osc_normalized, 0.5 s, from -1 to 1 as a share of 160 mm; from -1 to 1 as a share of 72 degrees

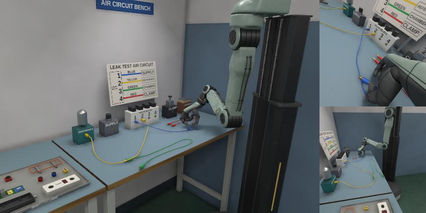R 209 -382 847, 0 16 -99, 86 -51 -9, 12, tips 22 34 129, 24 79 130, 8 52 90, -13 48 80. Base. Camera 616 1113 1413, -13 -95 -28, -99 12 3

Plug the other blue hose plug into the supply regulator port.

[0.073, 0.019, -0.129, -0.028, -0.046, 0.002, 0.78, 0.000, 0.000, 0.000, 0.000, 0.000, 0.000, 0.000, 0.000, 0.000, 0.000, 0.000, 0.000, 0.000, 0.000, 0.000]
